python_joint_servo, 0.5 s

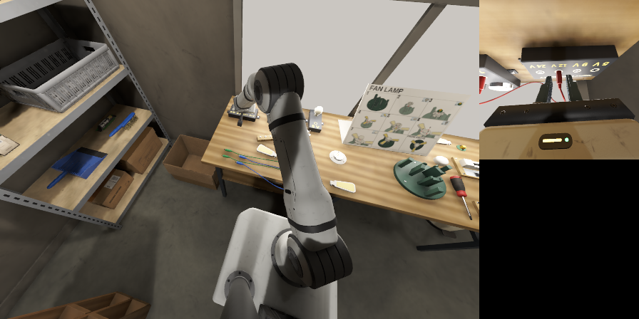R joints -34 52 86 -86 18 106, 719 363 62, 68 8 -73, -12 99 0, 26. Torso joints 470. Base. Camera -10 171 707, 51 16 -85, 30 -95 0
arm.servo_j([-0.597, 0.908, 1.508, -1.497, 0.323, 1.847])
arm.gripper.move(0.026)
torso.move(0.470)
base.move(0.000, 0.000, 0.000)

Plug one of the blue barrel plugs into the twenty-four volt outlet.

arm.servo_j([-0.625, 0.686, 1.722, -1.065, 0.311, 1.659])
